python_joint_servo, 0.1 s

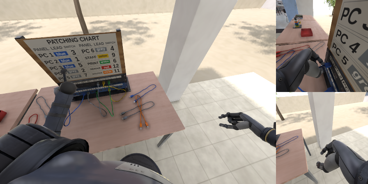R joints -12 41 25 118 73 -69 25, 446 -337 993, 9 64 -76, 99 -14 0, 17, tips 15 25 124, 15 69 126, 6 43 74, -10 40 66, -22 39 60. L joints -11 35 28 113 -9 -92 116, 379 639 966, 55 35 -76, 53 -85 0, 0, tips 14 -37 123, 16 -55 125, 6 -44 65, -10 -41 59, -21 -41 53. Torso joints 754. Base. Head 18 50. Camera 120 23 1462, 62 20 -76, 31 -95 0
right.servo_j([-0.204, 0.722, 0.438, 2.054, 1.282, -1.205, 0.431])
right.gripper.move(0.017)
right.move_thumb(0.015, 0.025, 0.124)
right.move_index(0.015, 0.069, 0.126)
right.move_middle(0.006, 0.043, 0.074)
right.move_ring(-0.010, 0.040, 0.066)
right.move_little(-0.022, 0.039, 0.060)
left.servo_j([-0.199, 0.618, 0.494, 1.972, -0.162, -1.603, 2.023])
left.gripper.move(0.000)
left.move_thumb(0.014, -0.037, 0.123)
left.move_index(0.016, -0.055, 0.125)
left.move_middle(0.006, -0.044, 0.065)
left.move_ring(-0.010, -0.041, 0.059)
left.move_little(-0.021, -0.041, 0.053)
torso.move(0.754)
base.move(0.000, 0.000, 0.000)
head.move(0.318, 0.869)

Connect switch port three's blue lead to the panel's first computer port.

right.servo_j([-0.204, 0.721, 0.437, 2.053, 1.281, -1.204, 0.430])
right.move_thumb(0.015, 0.024, 0.124)
right.move_little(-0.021, 0.039, 0.060)
left.servo_j([-0.147, 0.634, 0.452, 1.915, -0.169, -1.584, 2.031])
left.move_thumb(0.017, -0.054, 0.117)
left.move_index(0.020, -0.037, 0.117)
left.move_middle(0.006, -0.044, 0.066)
left.move_ring(-0.011, -0.042, 0.058)
left.move_little(-0.021, -0.040, 0.053)
base.move(0.000, 0.000, 0.001)
